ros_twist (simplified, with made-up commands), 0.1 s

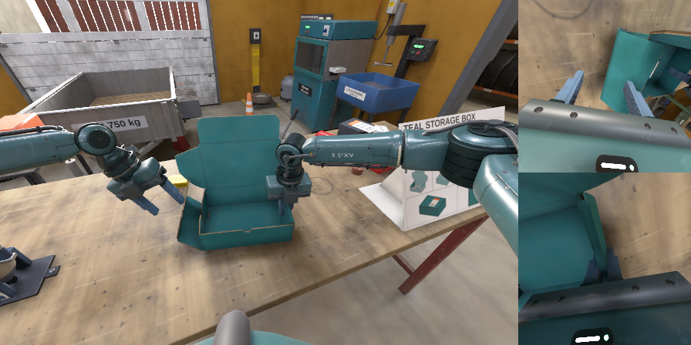R 500 -125 39, 1 -1 -100, 3 -100 1, 9. L 494 189 106, 1 -41 -91, 2 -91 41, 69. Base. Head -6 38. Camera 113 -8 487, 79 -8 -61, -10 -99 0

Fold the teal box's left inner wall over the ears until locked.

right_twist: {linear: {x: 0.000, y: 0.000, z: 0.000}, angular: {x: 0.00, y: 0.00, z: 0.00}}
right_gripper: {position: 0.000}
left_twist: {linear: {x: 0.004, y: -0.097, z: -0.009}, angular: {x: 0.18, y: 0.01, z: 0.01}}
left_gripper: {position: 0.088}
cmd_vel: {linear: {x: 0.000, y: 0.000}, angular: {z: 0.00}}
head: {pan: 0.00, tilt: 0.00}
